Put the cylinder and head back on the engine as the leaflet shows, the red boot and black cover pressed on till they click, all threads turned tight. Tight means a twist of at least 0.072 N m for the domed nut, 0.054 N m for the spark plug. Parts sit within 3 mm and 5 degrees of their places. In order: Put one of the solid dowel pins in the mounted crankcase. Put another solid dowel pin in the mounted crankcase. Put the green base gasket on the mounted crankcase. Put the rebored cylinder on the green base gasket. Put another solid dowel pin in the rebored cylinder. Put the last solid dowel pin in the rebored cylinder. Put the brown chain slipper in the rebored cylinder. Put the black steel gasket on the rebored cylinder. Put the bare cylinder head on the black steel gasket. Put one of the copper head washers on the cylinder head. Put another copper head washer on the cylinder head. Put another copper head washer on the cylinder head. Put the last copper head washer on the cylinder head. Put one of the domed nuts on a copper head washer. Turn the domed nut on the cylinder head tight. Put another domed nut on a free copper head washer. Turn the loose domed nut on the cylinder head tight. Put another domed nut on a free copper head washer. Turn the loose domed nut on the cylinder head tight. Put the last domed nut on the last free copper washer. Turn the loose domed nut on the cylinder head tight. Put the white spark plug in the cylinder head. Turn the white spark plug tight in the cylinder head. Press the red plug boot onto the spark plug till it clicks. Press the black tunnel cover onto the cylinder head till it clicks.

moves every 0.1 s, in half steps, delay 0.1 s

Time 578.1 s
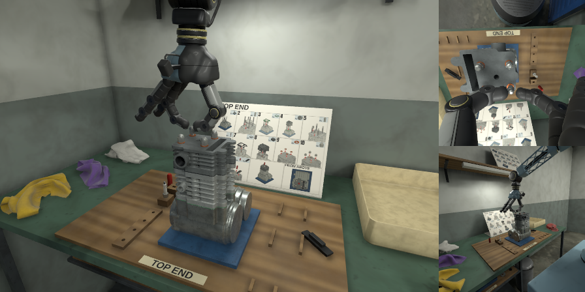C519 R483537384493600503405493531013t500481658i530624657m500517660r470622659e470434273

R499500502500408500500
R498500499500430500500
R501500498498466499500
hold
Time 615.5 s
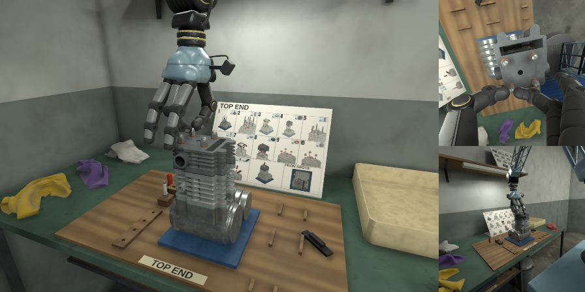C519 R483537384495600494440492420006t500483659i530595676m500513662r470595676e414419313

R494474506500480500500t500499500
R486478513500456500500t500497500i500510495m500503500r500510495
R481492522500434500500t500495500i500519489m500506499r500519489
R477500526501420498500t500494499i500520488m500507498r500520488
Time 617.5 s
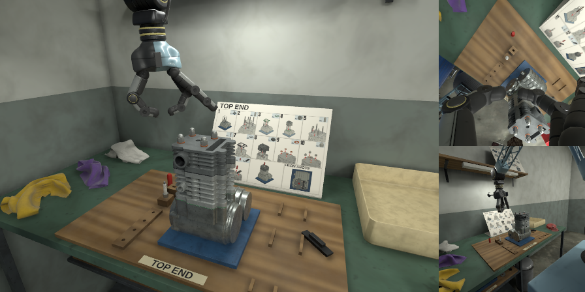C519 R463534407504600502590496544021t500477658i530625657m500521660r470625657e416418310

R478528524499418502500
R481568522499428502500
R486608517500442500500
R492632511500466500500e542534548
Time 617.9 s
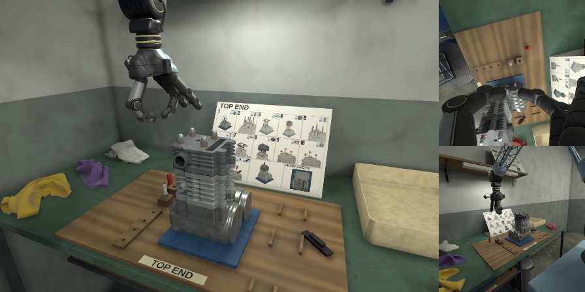C519 R458543412502600503554497584021t500477658i530625657m500521660r470625657e422421315

R497636505500486500500
R500632500
R500620500
R501592498
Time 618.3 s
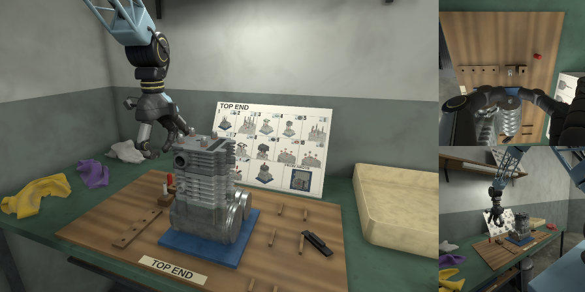C519 R457570413502600502544498590021t500477658i530625657m500521660r470625657e429430327

R501564498
R498534499
hold
hold
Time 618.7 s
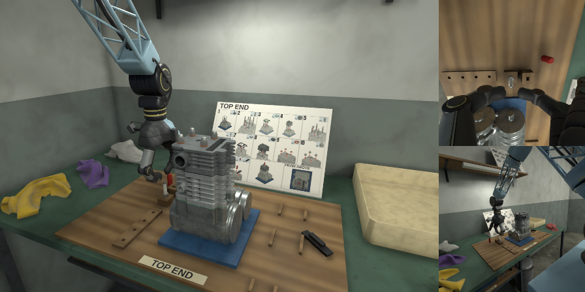C519 R457582413502600502544497590021t500477658i530625657m500521660r470625657e431433331

hold
R504510497502500501500
R506522497
R506532497
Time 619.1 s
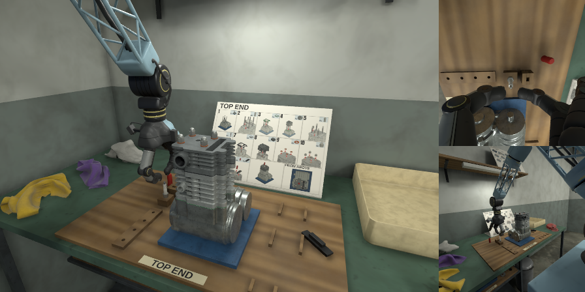C519 R458583412501600503544497590021t500477658i530625657m500521660r470625657e432434332

R503534499
R500536500
R500534500
R500522500
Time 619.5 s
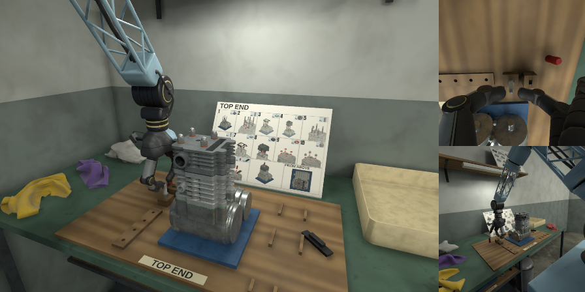C519 R458590412501600503544497590021t500477658i530625657m500521660r470625657e434437335

hold
hold
Rt500502500m500498500
Rt500505500m500495500
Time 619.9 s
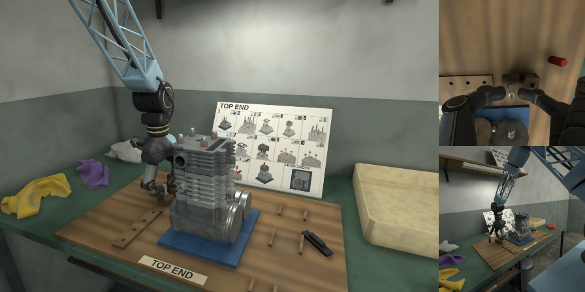C519 R458592412501600503544496590020t500477658i530625657m500521660r470625657e434437336

Rm500495500
Rt500504500m500495500
Rt500504500m500494500
Rm500495500
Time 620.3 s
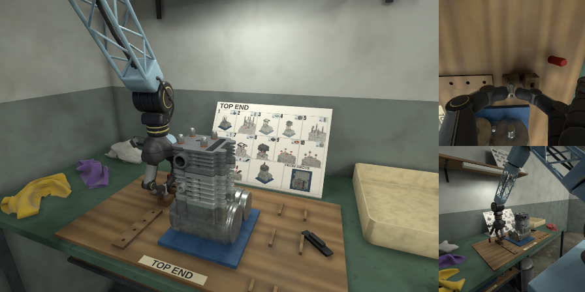C519 R458592412501600503544496590009t500482658i530625657m500515661r470625657e434437336

Rt500504500m500494500
Rt500501498i500498501m500496497r500499501
Rt500503497i500494505m500492495r500495504
R500502500t500505495i500493506m500489492r500493506
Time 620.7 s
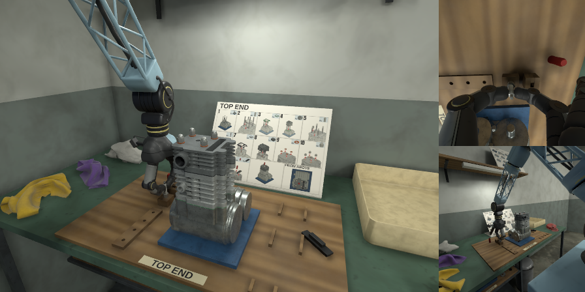C519 R458592412501600503544496590006t500483658i530622659m500512660r470624658e434437336

Rt500506496i500492506m500490494r500493506
Rt500507497i500492506m500489495r500492506
Ri500492506r500492506
Ri500492505r500492506
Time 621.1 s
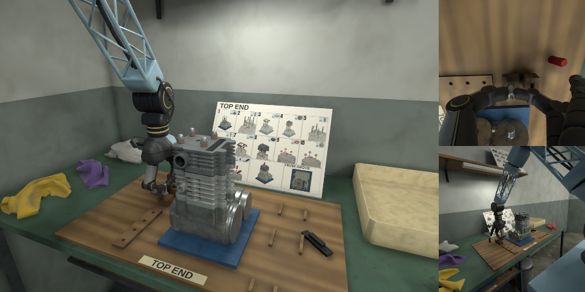C519 R458592412501600503544496590005t500484657i530613666m500512660r470614666e434437336

Ri500492505m500489494r500492505
R500496500i500492505r500492505
R500478500i500492505
R500458500500496500500i500492504r500494503
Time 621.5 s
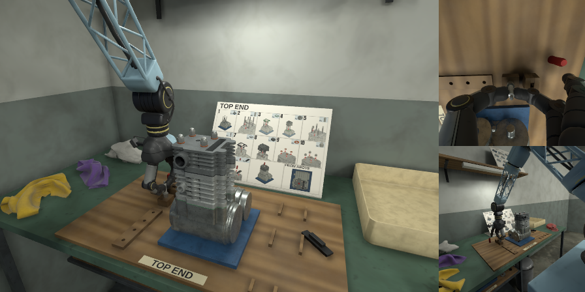C519 R458591412501600503544496590005t500484657i530603672m500512660r470605672e434437335

R501438498500484500500i500493503
R501428498500466500500i500495502r500495502
R500412500500448500500i500496502r500495502
R501396498500434500500
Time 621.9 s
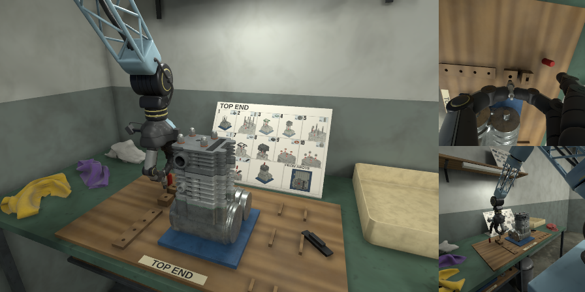C519 R458577412501600504524496597005t500484657i530596675m500512660r470598675e433431327

R505384496500424500500r500496502
R511382488500420500500
R519388478498420499500
R526396469497422501500
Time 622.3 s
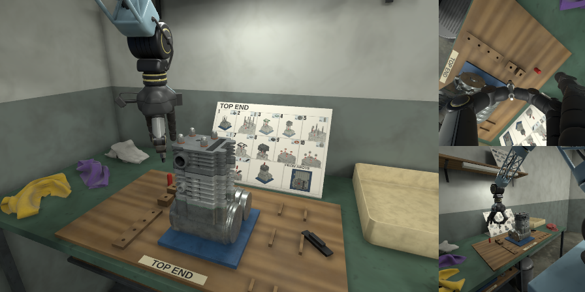C519 R460553410499600504469496595005t500484657i530594676m500512660r470595676e433424312

R533410456497426501500
R542418448499428502500
R547424439499428502500
R551426436498430499500
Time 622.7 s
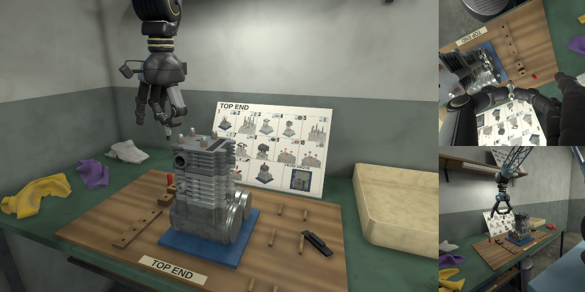C519 R468536400497600503426496567005t500484657i530594676m500512660r470595676e432419300

R552432435498430499500
R552432435498432499500
R552432435497432501500
R552434435497432501500
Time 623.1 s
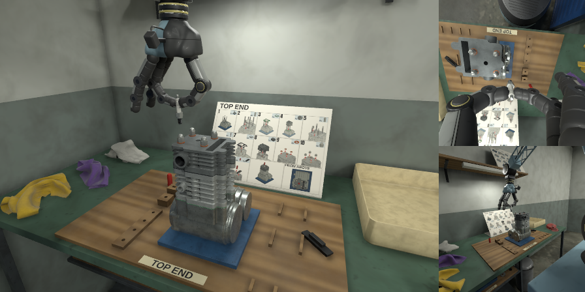C519 R478522387496600501403496524005t500484657i530594677m500512660r470595676e429416289

R552438435498430499500e493490459
R544470444498440499500
R529530463498462499500
R515574485497482501500
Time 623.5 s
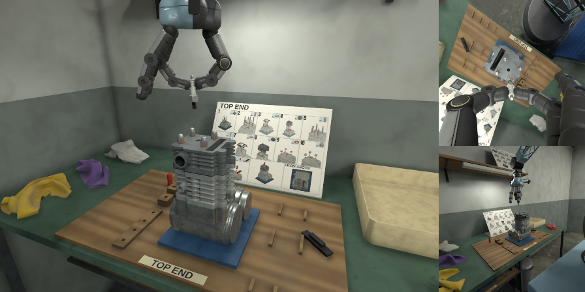C519 R487516376497600499401497483005t500484657i530594677m500512660r470595676e429414283

R505576496
R501550498500500500500
R498522499
hold
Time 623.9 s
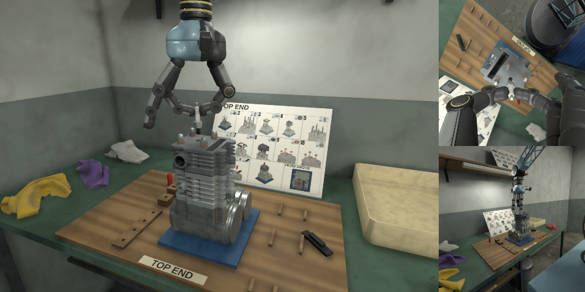C519 R487528375496600499402496481005t500484657i530594677m500512660r470595676e433416285

hold
R501506498503500504500
R502512496502500508500
R504514497t500505498
R501512503m500490494
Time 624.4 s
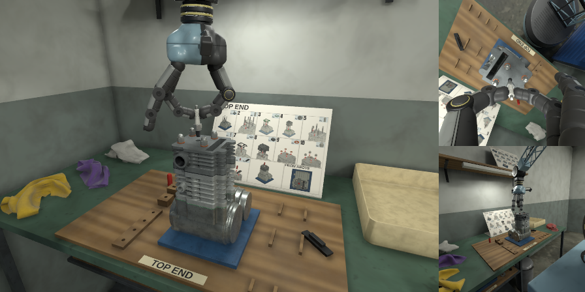C519 R487529375493600500402493481005t500484657i530594677m500512660r470595676e435417285

R498508504
R499506502
R500508500
R500510500
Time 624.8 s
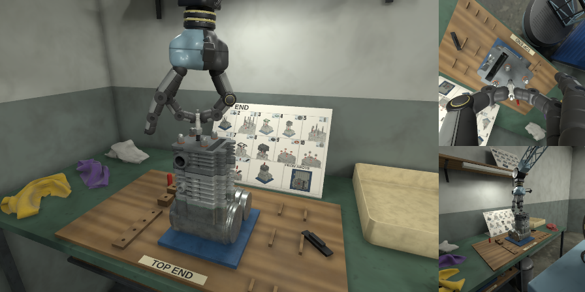C519 R487531375493600500402493481005t500483657i530594677m500512660r470595676e436417285

R498510499
R501510498
R500508500
hold
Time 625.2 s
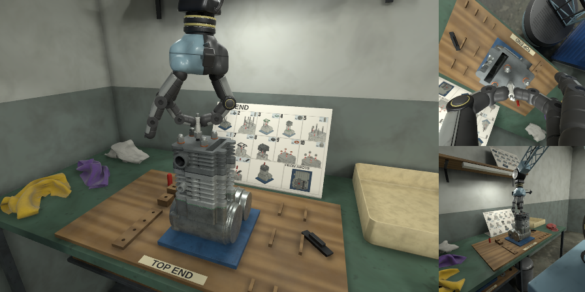C519 R487533375493600500402493481005t500483657i530594677m500512660r470595676e437417285

hold
R501500498500534500500
R500500500501570498500
R500500500499588497500
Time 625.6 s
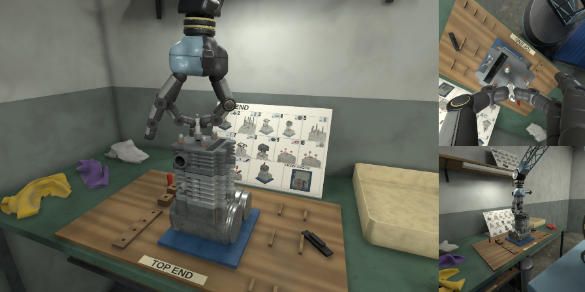C519 R487533375493600501400493495005t500484657i530594677m500512660r470595676e435417286

R502500501499590497500
R502500501499588497500
R500500500499588497500
R502500501498588499500
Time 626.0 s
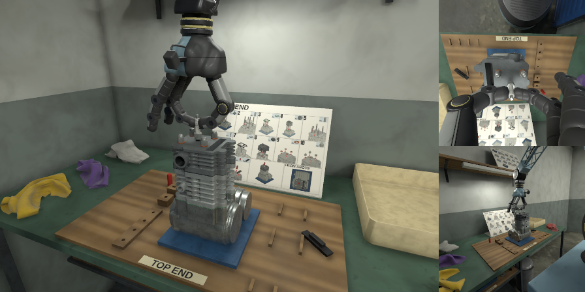C519 R487533376497600503417496555005t500484657i530594677m500512660r470595676e429415287

R502500501496588498500
R502500501496588498500
R500500500498588499500
R503500499497588501500
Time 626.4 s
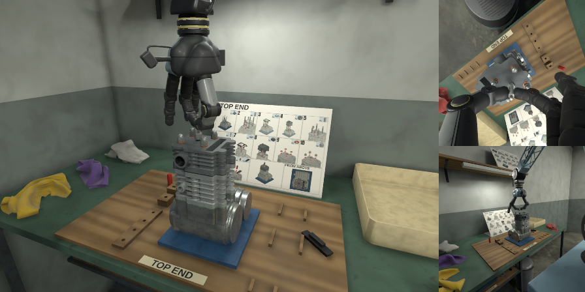C519 R488533376500600502465498594005t500484657i530594677m500512660r470595676e426415290

R503500499497586501500
R503500499497586501500
R501500498499588502500
R500500500499588502500
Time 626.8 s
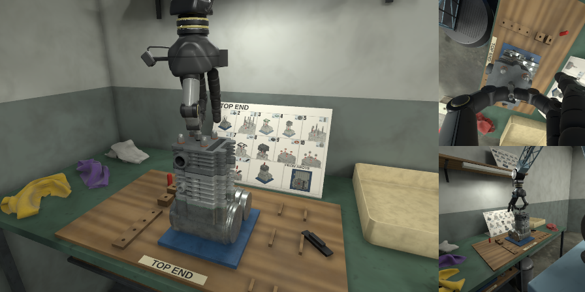C519 R488533376501600500526500597005t500483658i530594677m500512660r470595676e425415292

R501500498502588501500e496500503
R501500498500588500500
R501500498500588500500
R500502500500588500500
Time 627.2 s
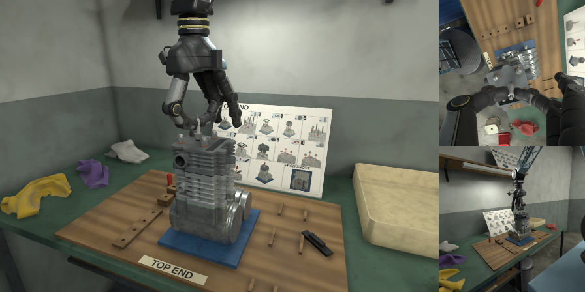C519 R488533376500600500578500563005t500483658i530594677m500512660r470595676e424415293

R501500498502588501500
R501500498502588501500
R501500498500588500500m500491495
R500500500500586500500
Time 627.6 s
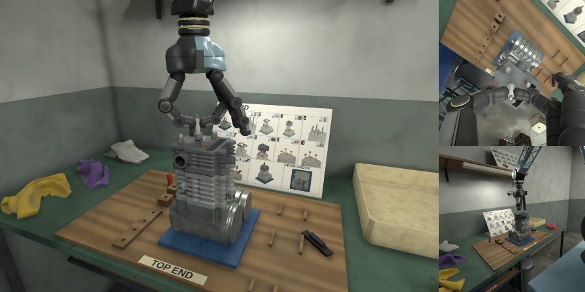C519 R488533375500600500600500505005t500483658i530594677m500511659r470595676e422414294

R500502500500586500500
R500500500502588501500
R500500500502588501500
R500502500502588501500
